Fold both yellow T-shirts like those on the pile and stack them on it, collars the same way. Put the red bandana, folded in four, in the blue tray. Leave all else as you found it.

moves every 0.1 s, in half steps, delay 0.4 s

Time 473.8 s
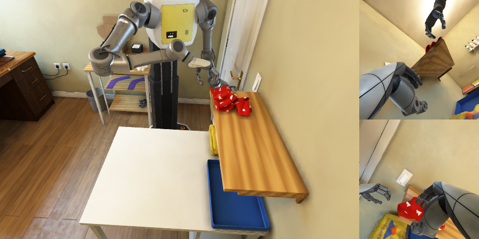C541 R544623470536593493591463482047t513519633i526582636m506581636r489582631e418595459 L592672495518541410492591540042t514478634i525420635m507420636r489419631e566656634

R510534502497496478500
R512534503497496480500
R510532502497498484500
R504530502499498488500
R500524502
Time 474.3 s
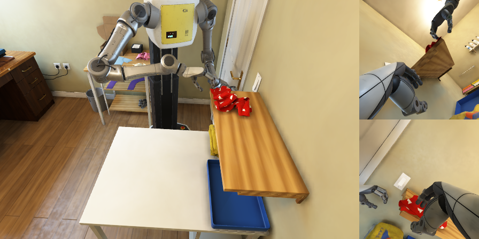C541 R543630469555583492582444487045t514520634i525581636m507582636r489582631e408612472 L592672495518541410493591540042t514478634i525420635m507420636r489419631e566656634

R500520502
R500512502
hold
hold
hold
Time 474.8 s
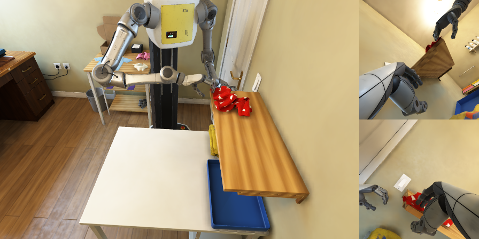C541 R545637469564576491576435489045t514520634i525581636m507582636r489582631e408625481 L592672495518541410492591540042t514478634i525420635m507420636r489419631e566656634

hold
hold
R500498504
hold
hold
R500498502
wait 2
R500500502
R500504502
hold
R500504504
Rm500499500
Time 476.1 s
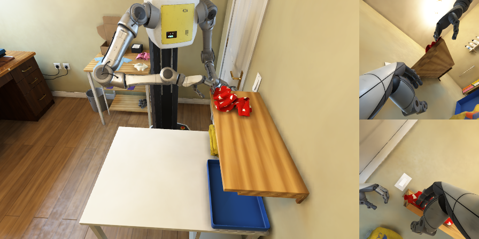C541 R546639469564576491576436489045t514520634i525581636m507582636r489582631e408626482 L592672495518541410492591540042t514478634i525420635m507420636r489419631e566656634

R500502502
hold
Rm500497500
Ri501500499
R500502506m499497499
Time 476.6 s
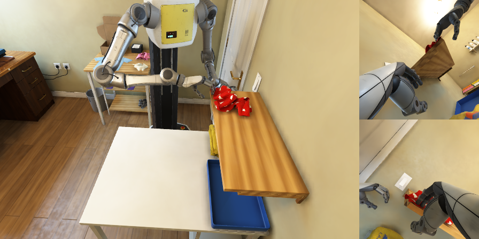C541 R546640470564576491576435489046t514520634i525581636m507583636r489582631e408626483 L592672495518541410492591540042t514478634i525420635m507420636r489419631e566656634

R502502510
R501502514
R501500518i499500501m500496500
R501502520
R501502522
R501502522
R501502522m501496499
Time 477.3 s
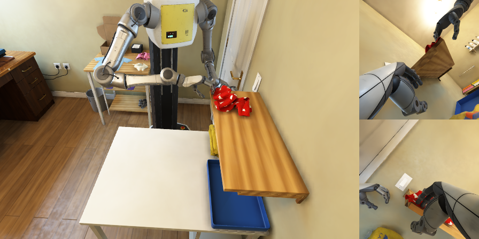C541 R546640471564576491575435489045t514520634i525581635m506582635r489582631e408627483 L592672495518541410492591540042t514478634i525420635m507420636r489419631e566656634

R501502518
R501502516m501496499
hold
hold
hold
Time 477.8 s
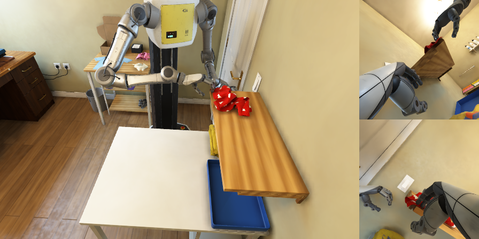C541 R546640475564576491575435489045t514520634i524582636m506582636r489582631e409630486 L592672495518541410492591540042t514478634i525420635m507420636r489419631e566656634

hold
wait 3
R500500504500500498500
R502500506498500492500m500496500
R506500508499500488500
R506502508499500484500m500498500
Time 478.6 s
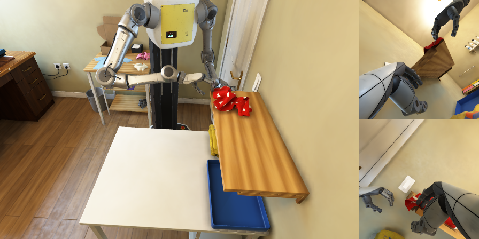C541 R546640477564576491575435489045t514520634i524581636m507581635r489582631e409631486 L592672495518541410492591540042t514478634i525420635m507420636r489419631e566656634

R508502508497498482500
R508502508497498484500m500501500
R506502508499500486500
R504502506499500488500m500502500
Rm500502500
